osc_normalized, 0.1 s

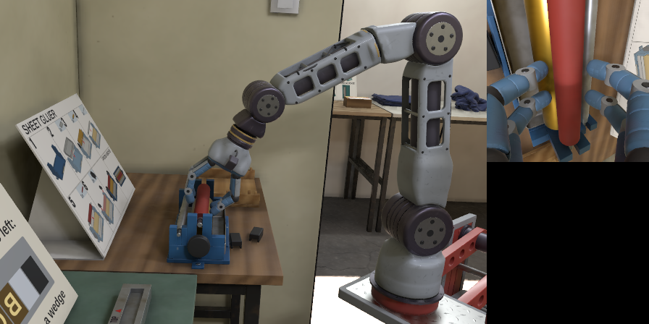R 749 -262 87, 37 -28 -89, 70 -54 46, 38, tips 18 -27 147, 18 27 146, -18 27 146, -18 -27 147. Base. Camera 1342 547 454, -63 -73 -27, -76 64 5

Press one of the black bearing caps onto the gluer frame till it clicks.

[-0.068, 0.030, 0.046, 0.066, -0.008, -0.014, 0.59, 0.000, 0.000, 0.000, 0.000, 0.000, 0.000, 0.000, 0.000, 0.000, 0.000, 0.000, 0.000, 0.000, 0.000, 0.000]
